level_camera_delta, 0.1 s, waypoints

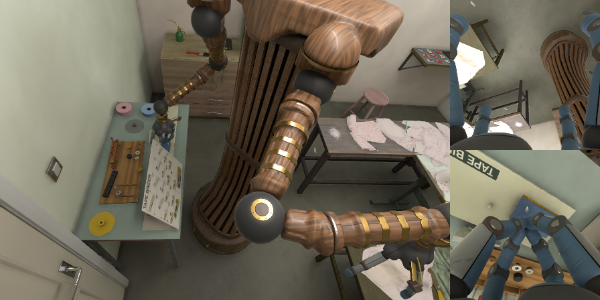R -269 1259 1018, -1 100 0, -23 0 -97, 3, tips 0 -10 179, 13 0 180, 1 13 179, -13 1 179. L 536 737 191, 0 100 0, -91 0 -42, 195, tips 0 110 179, 110 0 179, 0 -110 179, -110 0 179. Base. Camera 1339, 8 79 60, 100 -10 0

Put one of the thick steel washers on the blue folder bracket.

R514511503500513499497t500511493i482500489m499484490r516499490 L499500500500501500500 B500500500
